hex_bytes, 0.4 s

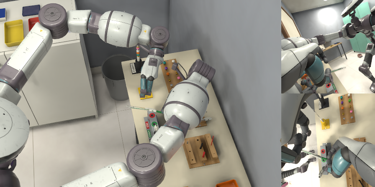R 48 1318 854, -58 51 -64, 0 78 62, 0, tips 24 47 133, 27 67 136, 9 56 79. L -35 1253 906, -24 83 -51, 1 52 85, 11, tips 24 -35 133, 26 -79 135, 9 -54 92. Base. Camera 2241, -3 81 59, 100 3 0

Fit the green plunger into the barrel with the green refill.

800800800800800800FFF8008008008008008008008008007D780283B80680981EEAE8027E97FA8007EB8047FD801809800800800
